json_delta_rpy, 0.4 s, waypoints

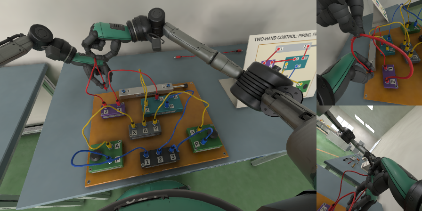R 512 105 1055, -7 68 -73, -8 72 69, 0, tips 18 39 107, 19 52 108, 7 45 63, -10 43 56, -22 42 51. L 530 112 925, -26 -12 -96, -39 92 0, 4, tips 16 -37 124, 24 -54 125, 6 -59 126, -10 -40 61, -21 -40 55. Base. Head -11 49. Camera 118 -16 1314, 57 -13 -81, -20 -98 2

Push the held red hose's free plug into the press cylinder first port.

{"right": {"position": {"x": 34.1, "y": -63.9, "z": -20.0}, "rotation": {"roll": -0.4, "pitch": -0.3, "yaw": -6.1}, "thumb": {"thumb_x": 0.6, "thumb_y": 7.3, "thumb_z": -4.4}, "index": {"index_x": 1.8, "index_y": -6.3, "index_z": -4.5}, "middle": {"middle_x": 0.0, "middle_y": -0.2, "middle_z": -0.2}, "ring": {"ring_x": -0.1, "ring_y": 0.3, "ring_z": -0.2}, "little": {"little_x": 0.5, "little_y": -0.2, "little_z": 0.5}}, "left": {"position": {"x": 24.7, "y": -60.0, "z": -18.0}, "rotation": {"roll": -1.8, "pitch": -1.3, "yaw": 0.6}, "grip": 0.00, "thumb": {"thumb_x": 1.1, "thumb_y": -17.2, "thumb_z": -6.1}, "index": {"index_x": -2.1, "index_y": 7.0, "index_z": -3.0}, "middle": {"middle_x": 0.0, "middle_y": 10.0, "middle_z": -5.0}, "ring": {"ring_x": 0.0, "ring_y": -1.0, "ring_z": -3.7}, "little": {"little_x": -0.3, "little_y": -1.0, "little_z": -3.3}}, "base": {"forward": 0.0, "left": 0.1, "turn_left": 0.0}}
